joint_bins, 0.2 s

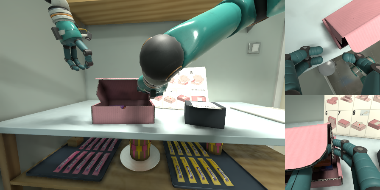R joints 130 48 -109 131 -156 101 41, 566 -96 919, 94 -13 -31, -15 -99 -5, 0, tips 0 -7 144, 12 7 146, -12 7 146. L joints 148 72 -105 96 -63 67 -82, 579 155 1006, 24 -24 -94, -65 -76 3, 38, tips 0 28 129, 12 -27 131, -12 -27 131. Torso joints 363. Base. Head -8 6. Camera 183 -13 948, 98 -14 -11, -14 -99 0

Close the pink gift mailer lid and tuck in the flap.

128 128 128 128 128 128 128 0 128 128 128 128 128 128 128 128 128 120 113 138 107 146 140 85 88 128 129 128 128 127 128 128 127 128 128 128 128 128 128 128
